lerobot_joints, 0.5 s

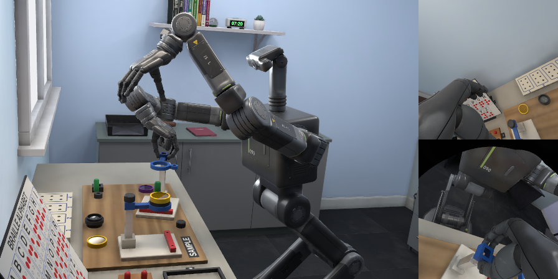R joints 99 24 -75 79 128 -108 -85, 433 -76 192, 0 0 -100, -89 46 0, 23, tips 15 27 124, 24 65 126, 6 66 125, -10 42 56, -22 42 51. L joints 118 18 -50 57 57 -109 27, 595 179 443, 0 0 -100, -100 0 0, 96, tips 15 12 123, 21 -106 124, 4 -106 125, -13 -107 122, -28 -104 102. Torso joints 224. Base. Camera 973 1408 669, -42 -87 -25, -91 41 7
{"right_j1.pos": 99.2, "right_j2.pos": 23.8, "right_j3.pos": -74.7, "right_j4.pos": 78.7, "right_j5.pos": 128.2, "right_j6.pos": -107.6, "right_j7.pos": -85.5, "right_grip.pos": 24, "right_thumb_x.pos": 15.2, "right_thumb_y.pos": 27.3, "right_thumb_z.pos": 124.4, "right_index_x.pos": 23.6, "right_index_y.pos": 65.1, "right_index_z.pos": 125.6, "right_middle_x.pos": 6.5, "right_middle_y.pos": 65.5, "right_middle_z.pos": 125.0, "right_ring_x.pos": -10.5, "right_ring_y.pos": 42.2, "right_ring_z.pos": 55.8, "right_little_x.pos": -22.1, "right_little_y.pos": 41.7, "right_little_z.pos": 50.6, "left_j1.pos": 117.9, "left_j2.pos": 18.2, "left_j3.pos": -49.8, "left_j4.pos": 56.5, "left_j5.pos": 56.7, "left_j6.pos": -109.1, "left_j7.pos": 27.3, "left_grip.pos": 100, "left_thumb_x.pos": 15.1, "left_thumb_y.pos": 12.0, "left_thumb_z.pos": 123.1, "left_index_x.pos": 21.1, "left_index_y.pos": -105.7, "left_index_z.pos": 124.2, "left_middle_x.pos": 4.0, "left_middle_y.pos": -106.2, "left_middle_z.pos": 125.3, "left_ring_x.pos": -12.5, "left_ring_y.pos": -106.9, "left_ring_z.pos": 121.5, "left_little_x.pos": -28.1, "left_little_y.pos": -104.4, "left_little_z.pos": 102.2, "t1.pos": 224.4, "forward.pos": 0.0, "left.pos": 0.0, "turn_left.pos": 0.0}

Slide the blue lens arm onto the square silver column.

{"right_j1.pos": 97.5, "right_j2.pos": 24.5, "right_j3.pos": -74.2, "right_j4.pos": 79.4, "right_j5.pos": 127.4, "right_j6.pos": -105.9, "right_j7.pos": -87.0, "right_grip.pos": 9, "right_thumb_x.pos": 17.2, "right_thumb_y.pos": 44.4, "right_thumb_z.pos": 119.6, "right_index_x.pos": 22.9, "right_index_y.pos": 56.0, "right_index_z.pos": 122.9, "right_middle_x.pos": 5.6, "right_middle_y.pos": 58.0, "right_middle_z.pos": 121.8, "right_ring_x.pos": -10.7, "right_ring_y.pos": 42.4, "right_ring_z.pos": 55.6, "right_little_x.pos": -21.5, "right_little_y.pos": 41.3, "right_little_z.pos": 50.9, "left_j1.pos": 117.9, "left_j2.pos": 18.2, "left_j3.pos": -49.8, "left_j4.pos": 56.5, "left_j5.pos": 56.7, "left_j6.pos": -109.1, "left_j7.pos": 27.3, "left_grip.pos": 100, "left_thumb_x.pos": 15.1, "left_thumb_y.pos": 12.0, "left_thumb_z.pos": 123.1, "left_index_x.pos": 21.1, "left_index_y.pos": -105.6, "left_index_z.pos": 124.2, "left_middle_x.pos": 4.0, "left_middle_y.pos": -106.2, "left_middle_z.pos": 125.3, "left_ring_x.pos": -12.5, "left_ring_y.pos": -106.9, "left_ring_z.pos": 121.5, "left_little_x.pos": -28.1, "left_little_y.pos": -104.4, "left_little_z.pos": 102.2, "t1.pos": 224.4, "forward.pos": -0.1, "left.pos": 0.1, "turn_left.pos": 0.0}
